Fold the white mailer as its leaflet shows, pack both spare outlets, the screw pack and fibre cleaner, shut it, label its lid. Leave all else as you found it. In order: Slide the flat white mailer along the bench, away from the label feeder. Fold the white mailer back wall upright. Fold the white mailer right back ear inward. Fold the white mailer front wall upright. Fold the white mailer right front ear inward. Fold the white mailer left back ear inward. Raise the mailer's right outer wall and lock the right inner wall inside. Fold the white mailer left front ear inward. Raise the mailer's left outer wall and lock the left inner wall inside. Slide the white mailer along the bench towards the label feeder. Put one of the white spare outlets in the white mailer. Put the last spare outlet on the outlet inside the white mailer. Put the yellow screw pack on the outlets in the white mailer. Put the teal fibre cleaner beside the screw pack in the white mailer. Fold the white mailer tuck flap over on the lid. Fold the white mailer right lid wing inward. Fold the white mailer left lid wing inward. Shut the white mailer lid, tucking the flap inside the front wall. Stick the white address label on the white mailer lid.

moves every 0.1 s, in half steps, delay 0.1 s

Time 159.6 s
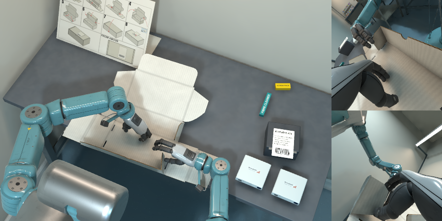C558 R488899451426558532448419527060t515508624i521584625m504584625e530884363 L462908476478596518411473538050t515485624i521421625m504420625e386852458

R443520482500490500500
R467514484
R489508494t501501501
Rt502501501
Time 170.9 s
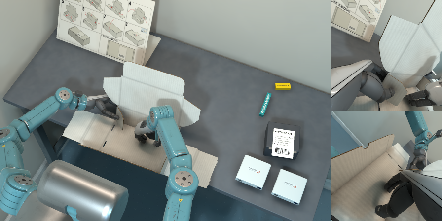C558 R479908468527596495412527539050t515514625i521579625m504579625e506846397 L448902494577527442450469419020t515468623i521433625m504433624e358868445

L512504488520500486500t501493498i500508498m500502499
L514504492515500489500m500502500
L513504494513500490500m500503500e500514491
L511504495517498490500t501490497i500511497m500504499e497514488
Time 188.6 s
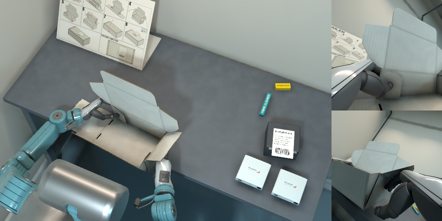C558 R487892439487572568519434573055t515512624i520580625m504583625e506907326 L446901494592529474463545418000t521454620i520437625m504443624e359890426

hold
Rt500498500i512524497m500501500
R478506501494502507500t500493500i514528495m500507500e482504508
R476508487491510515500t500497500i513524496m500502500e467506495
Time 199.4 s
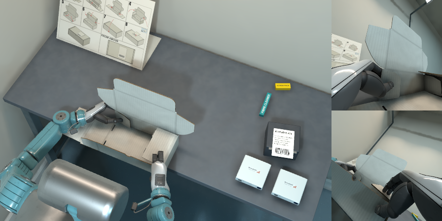C558 R484893439490567574513427567038t516514624i521565625m504570625e516904325 L450905491589537473456553427000t522454620i519438626m504445624e362891427

R502504505481476493500t499505500i500507501m500504500 L501500497
R501504506481476493500t499505500
R499504507480478494500t499505500
R497506508477480488500t499505500
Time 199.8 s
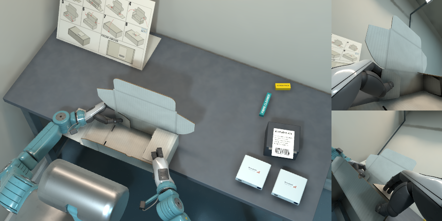C558 R484894439481577561496438578041t516517625i521573626m504575625e531896333 L449905490589537473456553427000t522454620i519438626m504445624e361891426

R495508509472482482500t499505500e548446562
R493510510470482478500e537446567
R492510510470484478500t499504499i500499499e522452567
R493510508473490479500t499506499i500496499e507464558
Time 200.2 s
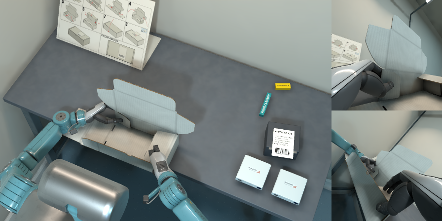C558 R483895440484588545481453586039t516520625i521573626m504575625e541885344 L449905490589537473456553427000t522454620i519438626m504445624e361891426

R494510505476496480500t500507499i500495500m500498500e497472552
R495510504478500481500t500506499i500496500e492478550
R496510506479500483500m500497499
R496510506479500483500i500498500m500497500
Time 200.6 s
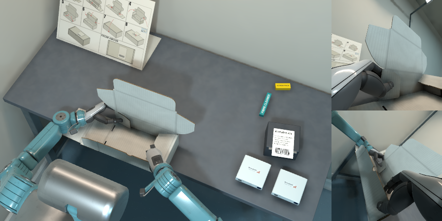C558 R482897441496596528472472592033t516524624i521568625m504574625e541879356 L449904490589537473456553427000t522454620i519438626m504445624e362891426

R496510506476500482500t499502500i500499500
R497512508475504483500
R499512507473508484500t499503500
R500510504473510488500 Lt494481490i501523490m500501500
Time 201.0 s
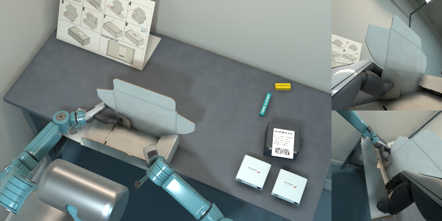C558 R482900441510599509471494596030t516524624i521567625m504572625e538874366 L449905490589537473456553427000t522454620i519438626m504445624e362891426

R500506504476510491500m500499500
R502504504479510492500
R502504504481510493500t500502500 Lt492481490i496522491m500504497
R502504504488506497500t499501500i500501500
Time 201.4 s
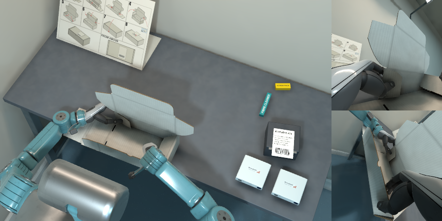C558 R482901441517598491478512597030t516525624i521567625m504572625e532871374 L450904490589537473456552427000t526455621i525439626m504446624e361891426

hold
Lt492480489m500502499
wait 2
Ri500501500
L499498498
Rt500500499 L497498497
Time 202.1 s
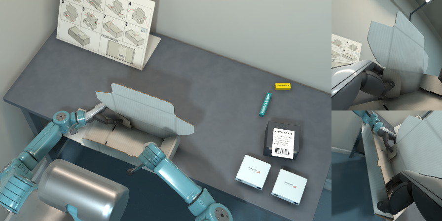C558 R482901441517598487480516597030t515524625i521568625m504571625e531870376 L450905490589537473456553427000t525455621i523438626m504447622e362891426

hold
Rt500501500m500501501
Rt500503500i500499500m500500501 L500500500t491480489i497523490m500501500
Rt500505500i500498500
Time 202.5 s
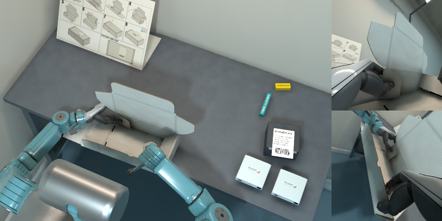C558 R482901441517598487480516597032t515523624i521569625m504571625e531870376 L449904490589537473456553427000t525455621i523438626m504447622e361891426

Rt500504500m500500499
R503502497503500501500t500499500i500503500m500503500
R505502496505498502500t500493500i500509500m500506500
R506502495507498501500t499490500i500511501m500507501
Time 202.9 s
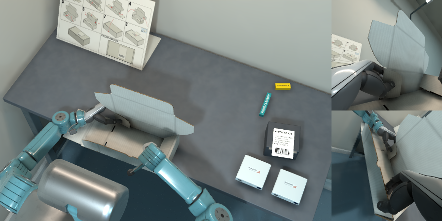C558 R482901441517598488480515597030t516524625i521568625m504572625e531870376 L449904490589537473456552427000t526456621i525439626m504447623e361891426

R509502496506498499500m500507501
R506504495506498499500i500504500m500505500
R506504495505498502500t500498500m499504500
R506502495505498502500
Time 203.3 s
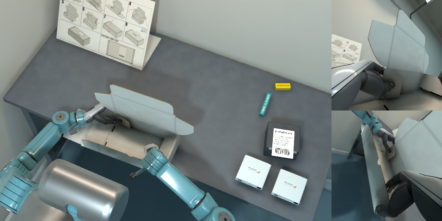C558 R484901440517598494478510597049t515515625i521578626m505579625e533871373 L449904490589537473456552427000t526456621i525439626m504447623e361891426

R509502496505494502500t500497500i500503500m499504501
R511502495503484503500t500492500i500508500m499509500
R514502496502474504500m500509500 Lt490478489i494524490m501500500
R514502496501470502500m500508500
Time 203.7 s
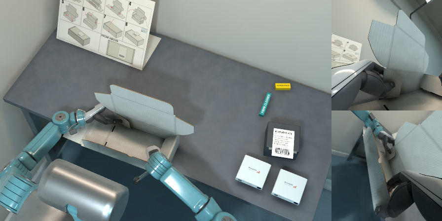C558 R485901439515599498472506596056t515512625i521582625m504584625e537872369 L449904490589537473456552427000t526456621i525439626m504447623e361891426

R514502496499470503500m500504500 Lt493479489i493522491m500502498
R514502496500470504500m500501500
R513504499500468504500t500504500i500495500m500501500
R511502504497466503500 Lt493479489i499521491m500500501
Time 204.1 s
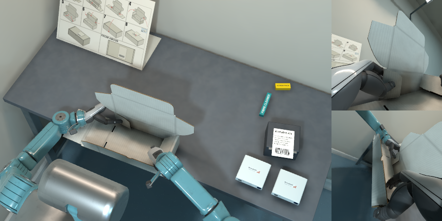C558 R488902439513599502451505587068t515507625i521587625m504593625e541870365 L449904490589537473456552427000t525455621i521439626m504448622e361891426

R509502509497466503500i500495500 Lt492484492i501518493m500499501
R507502510497466503500t500503500i499500500 Lt492486493i500516493m500498501
R507502510497466503500t500503500i500501500 Lt492483491i499519492m501500500
R507500510498466505500t500503500i500496500m500498500 Lt493480489i499521491m500502499
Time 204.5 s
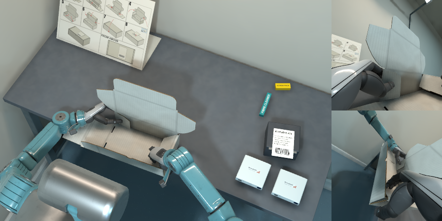C558 R490902440510599504431504572062t515511625i521583625m504593625e543868365 L449904490589537473456553428000t523455621i520439626m504447623e361891426

R507500510498466505500t500504500i500494500m500497500 Lt494479489
R504502509499472507500t500504500i500494500m500497500
R503504507499476507500t500504499i500494499m500497500
R503504507500478509500t500504499i500494499m500497500 Lt494481490i503520492
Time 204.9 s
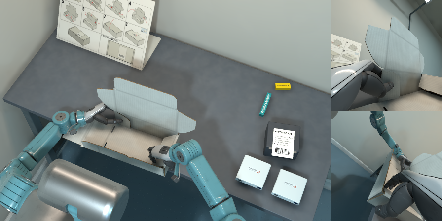C558 R491902442504600504416501554056t515515625i521581626m504591625e542867367 L449904490589537473455553428000t522454621i517439625m504446623e361891426

R502504505501482506500t500504500i500494500m500497500 Lt493488494i503515495m501500500
R501502502502490504500t500503500i500494500m500497500 Lt493487493i502517494
Rt500503500i500494500m500497500 L500500500t493484492i500519493m500501500
Rt500503500i500494500m500496500 Lt494481490i500521492m500503499
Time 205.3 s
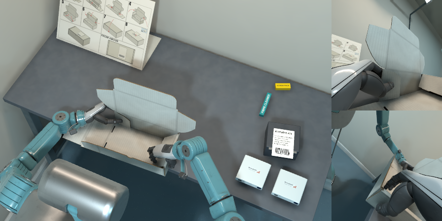C558 R491903443499600505410497542048t515519624i521577625m504588625e541867369 L449904490589537473456553427000t522455621i520438626m505446623e361891426

Rt500503500 Lt494480489i500522491
Rt500504499i500494499m500497499
Rt500505499i500493499m500497500
hold
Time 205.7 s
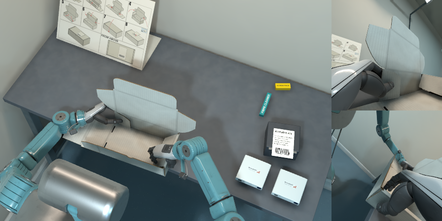C558 R491903443499600505410497542043t515521624i521575626m504584625e541867369 L449904490589537473456553427000t523455621i520438626m505446623e361891426

Rt501506499i500494499m500498500
Rt501507499i500493499m500498500
Rt500505499i500494499
Rt500503500i500496500
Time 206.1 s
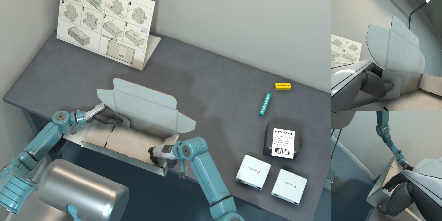C558 R491903443499600505410497543039t516523624i521572625m504581625e541867369 L449904490589537473456553427000t523454621i520438626m505446623e361891426

Rt500502500i499498500
Rt500504500i499497500
R501502502497498499500t501513497i499491498m500497499
R503506501t501514497i500490498
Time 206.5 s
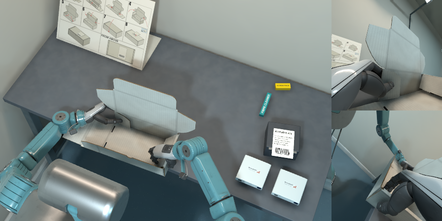C558 R491903443499600505410497543038t516523624i521571626m504580625e541867369 L449904490589537473456553427000t523454620i520438626m505446623e361891426

R501506502499498498500t501516496i500488497m500495499
R499506503499496498500t500514497i500490498m500496500
R499506503499496498500t500514497i500490498m500496500
R497506503t500511498i500494499
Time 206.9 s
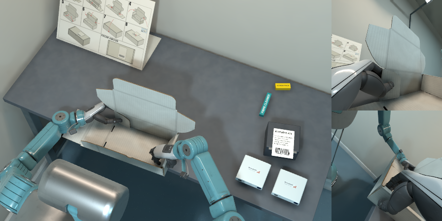C558 R492904443500600503409499541027t517528623i521565624m504576624e541867369 L449904490589537473456553427000t523454620i520438626m505446623e361891426

R498506505502510499500t500502500i500500499m500501500
R499506507503524501500t500498500i500502500m500503500e508500490
R500504509501530502500t499498500i500503500m500504500
R500502509501532502500m500501500
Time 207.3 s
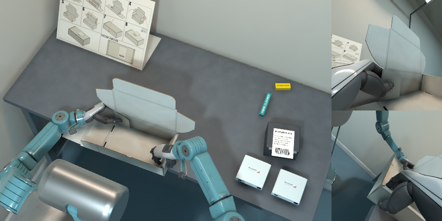C558 R492904444501600504412499547027t517528624i521564624m504575624e541866369 L449904490589537473456553427000t523454620i520438626m505446623e361890426

R501502508501532502500m500499500
R501502506501530502500t500502499m500497500
R501502508503530501500t500503499m500496500
R501500508503530501500t500503499i499501500m500498500
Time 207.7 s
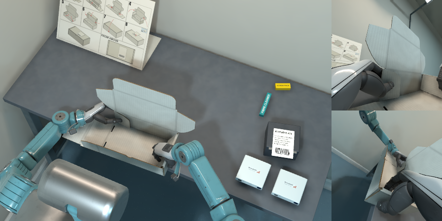C558 R492904445500600503425498566032t516524624i522567625m504575624e542867366 L449904490589537473456553427000t523454620i520438626m505446623e361890426

R502500510500530500500t500495500i499511500m500505500
R502500510500528500500t499491500i500514500m500509500
R502500510500526500500t499490500i500512501m500509501
R502502510500526500500t499491500m499507501
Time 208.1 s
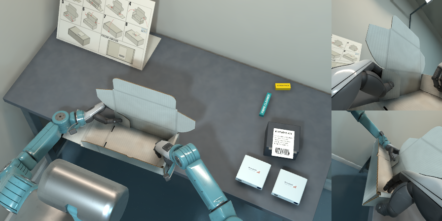C558 R492904447501600504441498581045t516517624i521576625m505579624e542869365 L449904490589537473456553427000t523454620i520438626m505446623e361890426

R502500510500526500500t499495501
R503500507499522498500i500502500m499503500
R507500506497504497500t500501500m499501500
R509498505492482497500t500504500i500497500m500501500 Lt492480489
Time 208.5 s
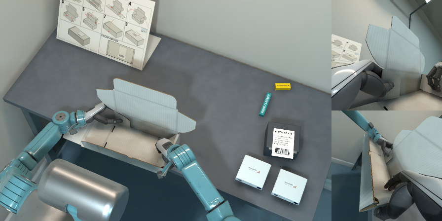C558 R493904449502600503456498590060t515509624i521582626m504587625e541870366 L449904490589537473456553427000t523454620i520438626m505446623e361890426

R509498505494472496500t501510500i500491500
R507500506497468497500t501503500i500498500m500499500
R506500508497468499500t500504500i500499500m500497500
R504500509497468499500t500505499i500498499m500494499
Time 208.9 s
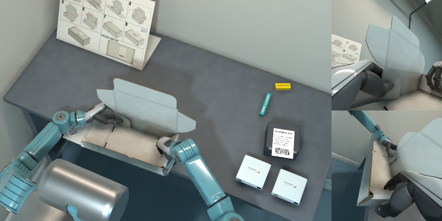C558 R494904450504600500442502581052t515516625i521577626m504588625e541867369 L449904490589537473456553427000t523454620i520438626m505446623e361891426

R504502509499468498500m500494500
R504502509499466498500t500505500i500496500m500495500
R506500508499468498500t500504500i500497500m500496500
R504500509499468498500i500496500m500497500
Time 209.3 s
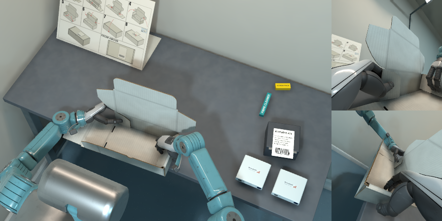C558 R495904452505600500424504565044t515520624i521576625m504582625e539864373 L449904490589537473456553427000t523454620i520438626m505446623e361890426

R506500508499468498500t500503500i500496500m500496500
R503500507499470498500t500503500i500495500
R502500505499480498500t500503500m500497500
Rt500503499i500495499m500497500
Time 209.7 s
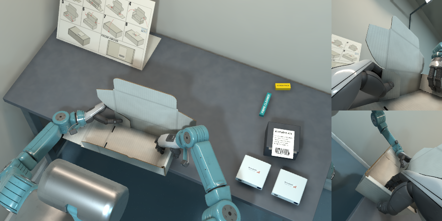C558 R496904453506600501411505545037t516524624i521574625m504578625e535862377 L449904490589537473456553427000t523454620i520438626m505446623e361890426

Rt500503499i500494499m500497500
Rt500504499
Rt500503500
Rt500501500i500497500
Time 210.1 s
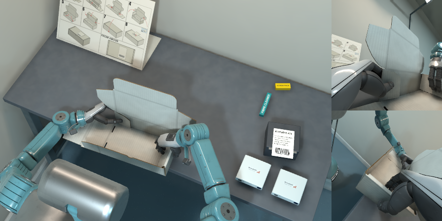C558 R496904454506600501409505542032t516526623i521571625m504575625e534861378 L449904490589537473456553427000t523454620i520438626m505446623e361890426

hold
Rt500505499i499495499m500498500
R502504499500498504500t500510498i499492498m500496499 L499500498502502499500
R504506500502496508500t500511497i499491498 L499500498504502500500
R504506500504496509500t501511497i500491498m500497499 L499500498505502502500
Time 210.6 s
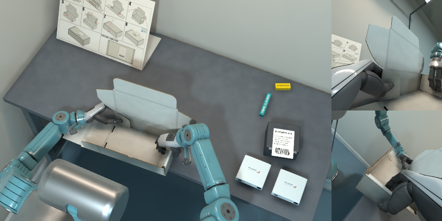C558 R496904454506600501409505542030t516527624i521570625m504573625e535862378 L449904490589537473456553427000t523454620i520438626m505446623e361891426

R503506501504494509500t501511498m500497500 L501500497505500502500
R503506501502494510500t500510498i500492498 L501502497505500502500
R503508501502494510500t500511497i500491498m500497500 L501502497504502500500
R502508499504494509500t500513496i500489497m500497499
